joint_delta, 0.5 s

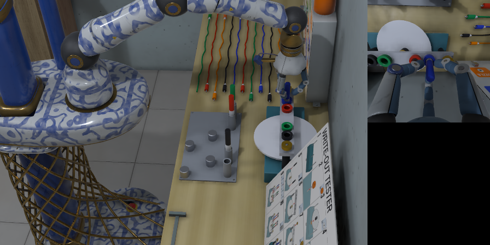R joints 4 52 10 61 -7 68 -54, 656 14 164, -2 2 -100, 53 85 1, 24, tips 0 -19 146, 19 11 146, -17 10 146. Torso joints 574. Base. Camera 544 -1331 1302, -11 72 -68, 99 8 -7

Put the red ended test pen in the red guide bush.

R500494501494501512500504t500497501i500500501m498501501
